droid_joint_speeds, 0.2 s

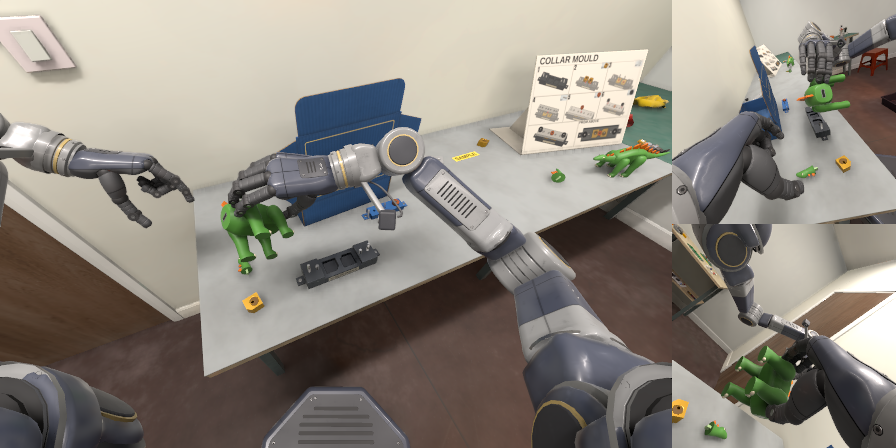R joints 22 68 -61 95 115 -55 -59, 395 124 1033, 7 68 -73, -37 70 61, 69, tips 13 5 124, 21 87 126, 4 91 126, -12 83 122, -28 85 109. L joints 69 76 -52 75 119 -104 -34, 429 318 1007, -22 -38 -90, -54 82 -22, 47, tips 15 -4 125, 15 -89 125, 6 -43 75, -10 -40 67, -21 -40 60. Torso joints 468. Base. Head 0 49. Camera 111 1 1326, 66 0 -75, 0 -100 0

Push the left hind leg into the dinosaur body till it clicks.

[-0.05, -0.31, 0.32, -0.42, 0.69, -0.73, -0.85, 0.43, 0.000, 0.000, 0.000, 0.000, 0.000, 0.000, 0.000, 0.000, 0.000, 0.000, 0.000, 0.000, 0.000, 0.000, 0.000, -0.33, -0.06, 0.04, -0.25, 0.45, -0.08, 0.25, 0.51, 0.000, 0.000, 0.000, 0.000, 0.000, 0.000, 0.000, 0.000, 0.000, 0.000, 0.000, 0.000, 0.000, 0.000, 0.000, 0.003, 0.000, 0.000, 0.00, 0.00, 0.00]
